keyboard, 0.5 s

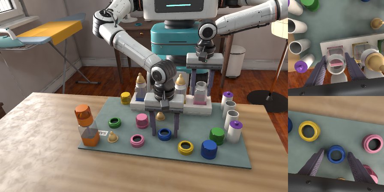R 39 533 537, 0 100 0, -98 0 20, 70. L 204 461 690, 0 100 0, -98 0 21, 51. Base. Camera 558, -4 56 83, 100 7 0

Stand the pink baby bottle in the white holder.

R> x28 L> x10
